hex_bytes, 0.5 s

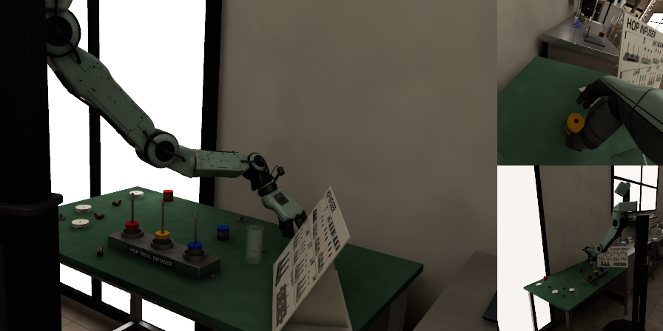R 181 592 1591, 24 95 19, 62 0 -79, 72, tips 19 10 149, 31 102 150, 8 102 150, -13 48 80. Base. Camera 660, 1 23 97, 100 -5 0

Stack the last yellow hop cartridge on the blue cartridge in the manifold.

79A80E94E800800800ACC8018D180180072180180071A801800800800800800800
